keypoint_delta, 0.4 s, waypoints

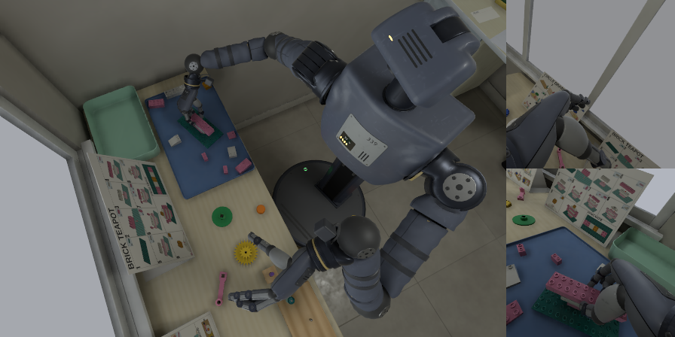R -231 1087 631, 25 94 -23, -69 1 -72, 15, tips 16 26 124, 16 67 125, 7 45 62, -10 42 56, -22 42 51. L -17 619 31, -84 48 27, 29 -4 96, 96, tips 15 12 123, 21 -106 124, 4 -106 125, -13 -107 122, -28 -104 102. Base. Camera 1160, 0 93 36, 100 0 0

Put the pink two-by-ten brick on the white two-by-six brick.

R501495500502501504495501496t500495500i500504500m500500500r500500500l501499501 L500500500 B500500500
